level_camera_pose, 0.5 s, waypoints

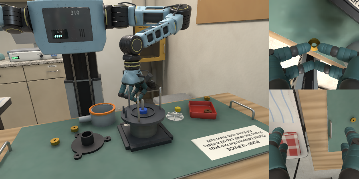R -459 79 424, 0 100 0, 99 0 17, 112, tips 19 -66 131, 19 66 131, -19 66 131, -19 -66 131. L -14 272 636, 0 100 -1, -69 0 -73, 10, tips 19 13 109, 19 -13 109, -19 -6 108, -19 6 108. Base. Camera 322, -1 33 94, 100 4 0
R385520356500600500599500517112t500500500i500500500m500500500r500500500 L496568409500600499431500427010t500500500i500500500m500500500r500500500 B500500500

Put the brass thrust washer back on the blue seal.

L498541392500600500431500427000t500497498i500506496m500504497r500495497
